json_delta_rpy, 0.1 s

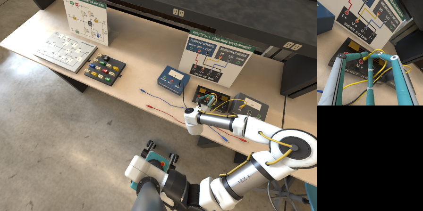R 635 -106 95, 92 -10 -37, -3 -98 21, 5, tips 0 -12 199, 2 5 197, -7 5 198. Base. Camera 159 21 849, 31 18 -93, 48 -88 0

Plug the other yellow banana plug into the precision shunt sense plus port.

{"arm": {"position": {"x": 0.2, "y": -0.3, "z": -1.7}, "grip": 0.00}}
